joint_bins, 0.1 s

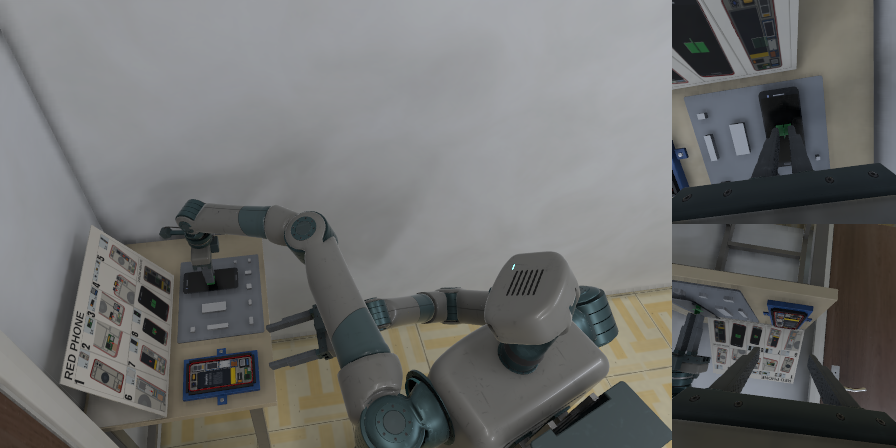R joints 38 -1 -69 120 -161 61 23, 426 313 127, 31 89 -34, -94 33 0, 88. L joints 95 -13 113 59 74 74 28, 757 373 42, 0 0 -100, 94 -33 0, 16. Torso joints 642. Base. Camera -98 482 1225, 55 -34 -76, -48 -87 4

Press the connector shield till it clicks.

128 128 128 128 128 128 128 175 128 128 128 128 128 128 128 32 128 128 128 128
